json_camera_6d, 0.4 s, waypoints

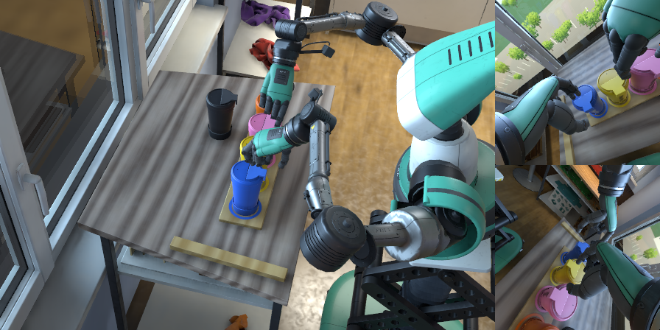R 81 -124 1656, -11 67 73, -18 71 -68, 29, tips 15 16 124, 15 77 125, 6 44 74, -10 40 66, -21 39 60. L 50 -9 1572, -3 63 77, 98 19 -12, 54, tips 15 -14 125, 23 -82 126, 6 -82 125, -10 -40 65, -22 -39 59. Base. Camera 1333, 5 -69 -72
{"right": {"position": [0.081, -0.124, 1.656], "rotation": [0.977, 0.208, -0.037, -0.177, 0.712, -0.680], "gripper": 0.029, "thumb": [0.015, 0.016, 0.124], "index": [0.015, 0.077, 0.125], "middle": [0.006, 0.044, 0.074], "ring": [-0.010, 0.040, 0.066], "little": [-0.021, 0.039, 0.060]}, "left": {"position": [0.050, -0.009, 1.572], "rotation": [0.220, -0.751, 0.623, 0.975, 0.187, -0.119], "gripper": 0.054, "thumb": [0.015, -0.014, 0.125], "index": [0.023, -0.082, 0.126], "middle": [0.006, -0.082, 0.125], "ring": [-0.010, -0.040, 0.065], "little": [-0.022, -0.039, 0.059]}, "base": [0.000, 0.000, 0.000]}

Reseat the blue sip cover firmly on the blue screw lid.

{"right": {"position": [0.081, -0.123, 1.656], "rotation": [0.977, 0.211, -0.035, -0.178, 0.708, -0.684], "gripper": 0.029, "thumb": [0.015, 0.016, 0.124], "index": [0.015, 0.077, 0.125], "middle": [0.006, 0.044, 0.074], "ring": [-0.010, 0.040, 0.065], "little": [-0.021, 0.039, 0.059]}, "left": {"position": [0.056, -0.006, 1.580], "rotation": [0.206, -0.701, 0.683, 0.977, 0.185, -0.106], "gripper": 0.057, "thumb": [0.015, -0.011, 0.125], "index": [0.023, -0.084, 0.126], "middle": [0.006, -0.083, 0.125], "ring": [-0.010, -0.040, 0.066], "little": [-0.021, -0.040, 0.059]}, "base": [0.000, 0.000, 0.000]}
